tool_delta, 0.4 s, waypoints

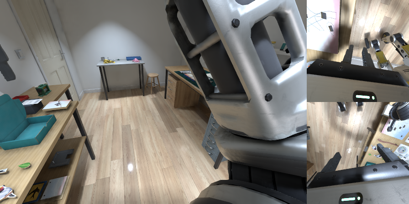R -277 53 146, 0 100 0, -71 0 -71, 110. L -391 419 -64, 0 100 0, 97 0 26, 28. Base. Head -45 30. Camera 528, 0 50 87, 100 0 0

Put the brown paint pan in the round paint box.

R499500500500500500500 L500500500 B617493434
